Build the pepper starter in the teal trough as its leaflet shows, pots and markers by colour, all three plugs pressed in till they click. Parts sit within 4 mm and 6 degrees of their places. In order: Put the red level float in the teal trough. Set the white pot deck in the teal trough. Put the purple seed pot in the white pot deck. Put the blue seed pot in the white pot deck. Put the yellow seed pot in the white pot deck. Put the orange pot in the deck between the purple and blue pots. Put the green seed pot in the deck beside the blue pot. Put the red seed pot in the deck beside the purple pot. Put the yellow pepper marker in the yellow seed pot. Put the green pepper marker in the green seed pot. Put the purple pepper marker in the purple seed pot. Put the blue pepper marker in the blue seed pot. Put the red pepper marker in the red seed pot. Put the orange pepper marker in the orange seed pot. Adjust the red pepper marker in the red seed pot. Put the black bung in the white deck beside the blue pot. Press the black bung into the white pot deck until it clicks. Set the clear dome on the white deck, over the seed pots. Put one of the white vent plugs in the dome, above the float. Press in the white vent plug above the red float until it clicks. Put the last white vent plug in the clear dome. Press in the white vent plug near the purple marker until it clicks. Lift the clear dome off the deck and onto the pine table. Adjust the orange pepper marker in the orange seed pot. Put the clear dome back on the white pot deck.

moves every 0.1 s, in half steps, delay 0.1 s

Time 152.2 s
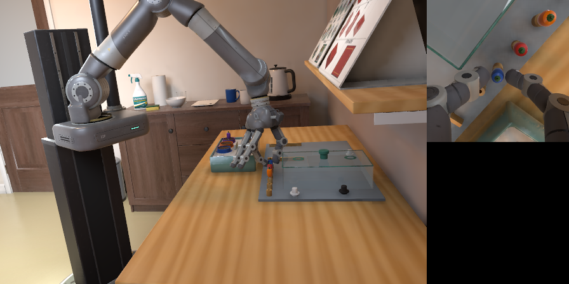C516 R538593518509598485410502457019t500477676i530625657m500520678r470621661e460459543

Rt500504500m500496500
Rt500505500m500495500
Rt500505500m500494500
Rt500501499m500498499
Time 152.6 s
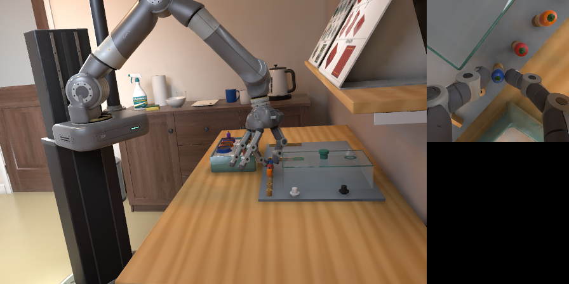C516 R538593518509598485410502457015t500480676i530622659m500518678r470624657e460459543

Rt500502499i500499500m500495498r500495504
Ri500498502r500493506
Rt500504499i500497502m500494498r500493506
Ri500499501r500494505
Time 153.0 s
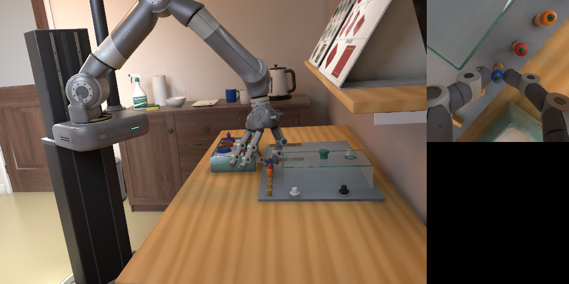C516 R538593518509598485410502457014t500480676i530619662m500517678r470621660e460459543

Rr500493505
R500498500
R500488500i500501499r500495503
R500476500
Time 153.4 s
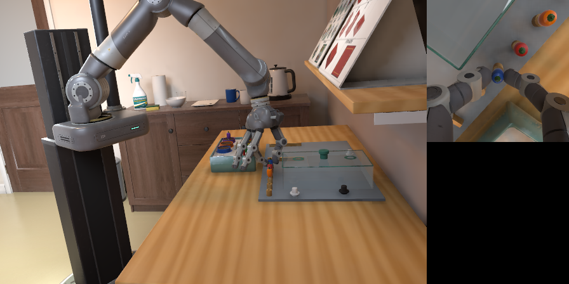C516 R538593518509598485410502457013t500480676i530617664m500517678r470613666e460459543

R497466500
R497458500i500498501
R492444507500498500500
R484430518500494500500i500496502
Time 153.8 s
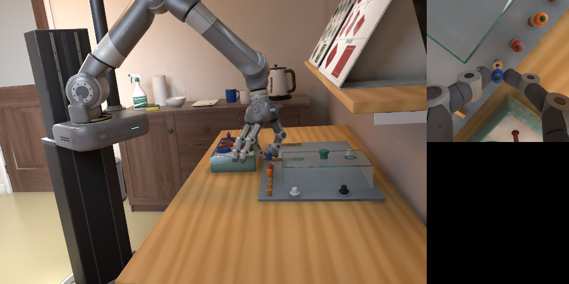C516 R537586518509598485410502457013t500480676i530616664m500517678r470611667e456455544

R464430538500486500500i500495503
R447440555502482501500
R438458568500480503500
R431476573499476502500
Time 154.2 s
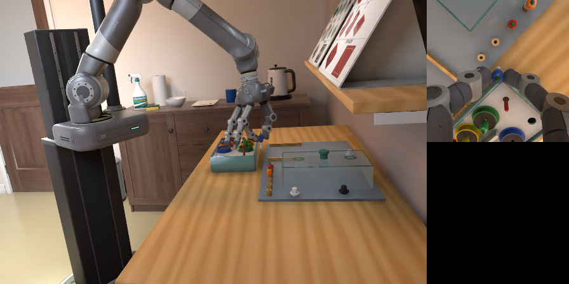C516 R530572526511599487414503449013t500480676i530611667m500517678r470611667e444445546

R427490575500476500500
R427498575500476503500
R429506576500476503500
R433514575502480501500
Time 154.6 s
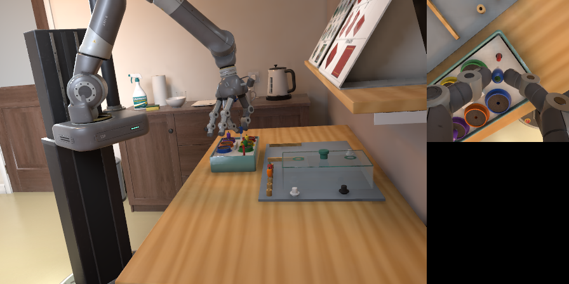C516 R514568542513598488425502434013t500480676i530610668m500517678r470611667e429437549

R440526562502484501500
R454536548500488503500
R474538528500494503500
R490530510500498500500
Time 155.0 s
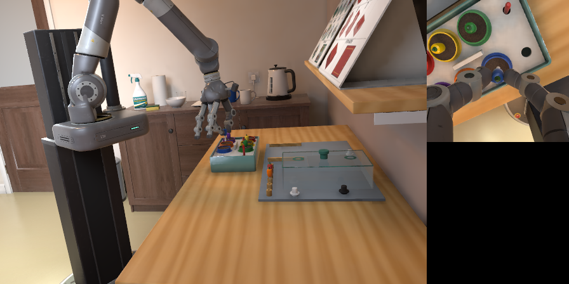C516 R502574556514599490434502425013t500480676i530610668m500517678r470611667e424435552

R497516500
R500504500
hold
hold
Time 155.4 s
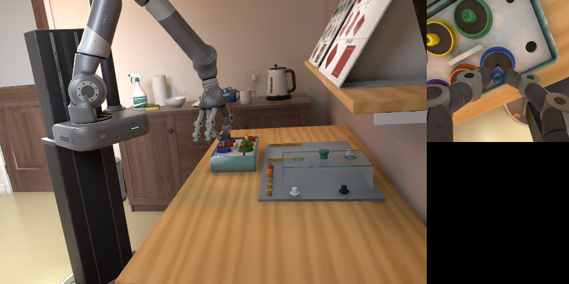C516 R500578558514599490435502424013t500480676i530610668m500517678r470611667e426436553

R500504500
R500510500
R500512500
R501510498
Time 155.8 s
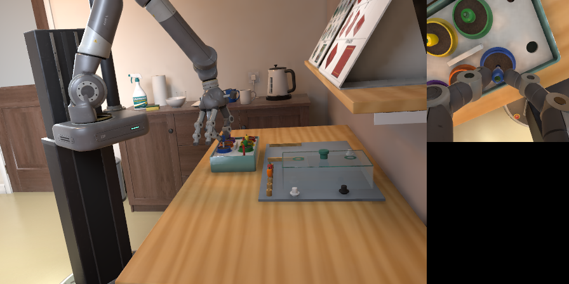C516 R500580558514599490435502424013t500480676i530610668m500517678r470611667e427436554

R501512498
R500516500
R500520500
R500518500
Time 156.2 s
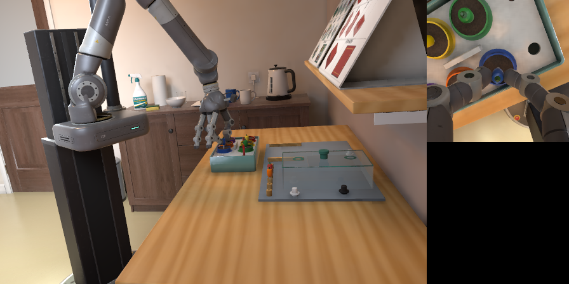C516 R500583558514599490435502424013t500480676i530610668m500517678r470611667e429438554

R500510500
hold
hold
Rt500503499m500496499
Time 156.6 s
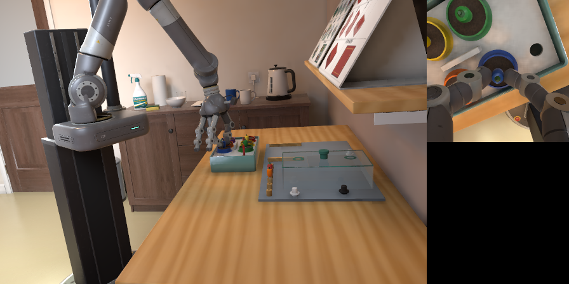C516 R500585558514599490435502424013t500480676i530610668m500517678r470611667e431439555

Rt500501500m500499500
Rt500499500m500501500
Rt500498500m500502500
Rt500496500m500503500
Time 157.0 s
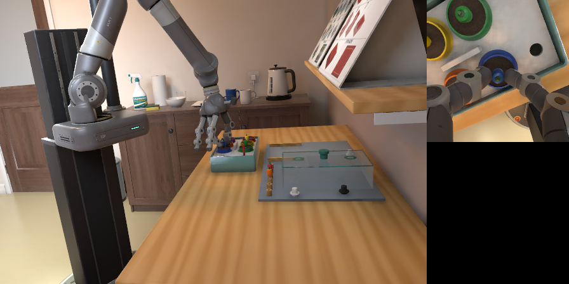C516 R500585558514599490435502424016t500479676i530610668m500518679r470611667e431438555

Rt500496500m500504500
Ri500503498r500503498
Ri500509494r500508494
Ri500511492r500510493
Ri500510493r500509494
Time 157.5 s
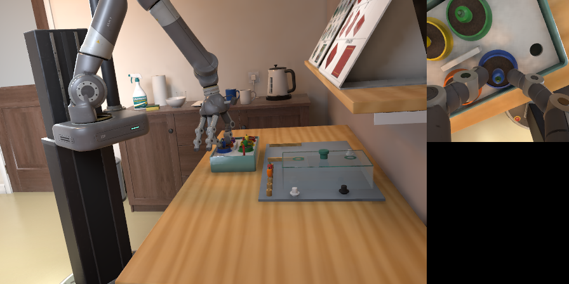C516 R500585558514599490435502424023t500476676i530613666m500522679r470613665e431438555

Ri500506495r500506495
Ri500504497r500504497
hold
Rr500504496
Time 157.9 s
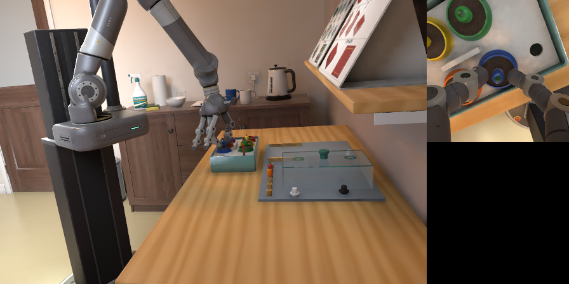C516 R500585558514599490435502424023t500476676i530623658m500522679r470621660e431438555

Rr500502498
Rr500502498
Rr500504497
hold
